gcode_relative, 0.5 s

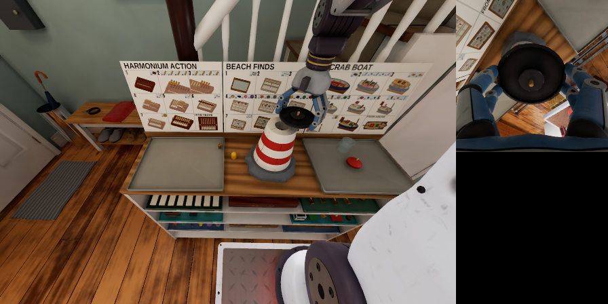R 721 -32 246, -1 0 -100, -71 -71 1, 104, tips 19 -61 147, 18 59 147, -18 58 147, -18 -61 147. Base. Camera 292 191 552, 66 1 -76, 2 -100 0

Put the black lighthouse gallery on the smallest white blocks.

G91 G1 X-4.8 Y33.2 Z-7.5 A0.0 B0.0 C0.0 S89.2
